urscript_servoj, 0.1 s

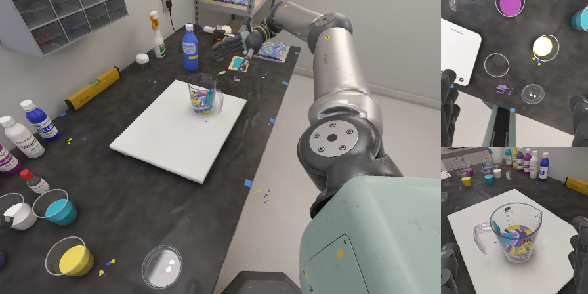R joints 53 109 -89 40 -32 102 129, 237 -789 226, 75 53 -41, 58 -81 1, 126, tips 0 -75 145, 23 74 147, 0 74 147, -23 74 147. L joints 138 -13 -128 61 -74 65 -114, 557 -56 325, 0 0 -100, 0 -100 0, 126, tips 0 76 145, 23 -74 147, 0 -74 147, -23 -74 147. Torso joints 647. Camera 274 -22 627, -3 -65 -76, -100 -2 5
servoj([0.9260, 1.9000, -1.5495, 0.7067, -0.5547, 1.7831, 2.2434]) # right
rq_move(0) # right
set_thumb([0.000, -0.075, 0.145]) # right
set_index([0.023, 0.074, 0.147]) # right
set_middle([0.000, 0.074, 0.147]) # right
set_ring([-0.023, 0.074, 0.147]) # right
servoj([2.4159, -0.2327, -2.2409, 1.0584, -1.2859, 1.1267, -1.9837]) # left
rq_move(0) # left
set_thumb([0.000, 0.076, 0.145]) # left
set_index([0.023, -0.074, 0.147]) # left
set_middle([0.000, -0.074, 0.147]) # left
set_ring([-0.023, -0.074, 0.147]) # left
set_torso([0.647])

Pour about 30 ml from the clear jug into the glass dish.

servoj([0.9881, 1.8660, -1.6229, 0.6959, -0.5817, 1.7607, 2.1920]) # right
servoj([2.4160, -0.2315, -2.2398, 1.0597, -1.2861, 1.1255, -1.9833]) # left
